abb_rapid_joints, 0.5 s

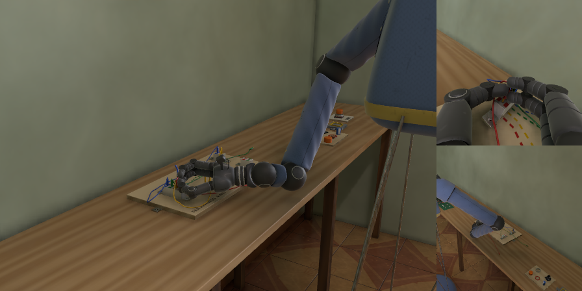R joints 51 31 -122 95 65 -24 123, 744 9 75, 87 49 -9, 49 -81 32, 0, tips 0 -13 158, 15 5 159, -15 6 160. Torso joints 898. Base. Camera -66 1033 604, 52 -80 -31, -84 -54 0
MoveAbsJ [51.5,31.0,-122.3,95.0,65.1,-24.4,123.3], vmax, fine, tool0;
g_MoveTo 0.0;
Set_thumb [0.0,-13.0,158.2];
Set_index [15.2,4.7,158.9];
Set_middle [-15.2,5.8,160.0];
Set_torso [898.0];
Set_base [0.0,0.0,0.0];

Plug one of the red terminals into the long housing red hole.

MoveAbsJ [50.6,31.0,-122.3,94.6,65.5,-23.8,123.2], vmax, fine, tool0;
Set_thumb [0.0,-10.9,156.2];
Set_index [15.2,3.5,158.5];
Set_middle [-15.2,2.1,158.3];
Set_base [0.0,0.1,0.0];
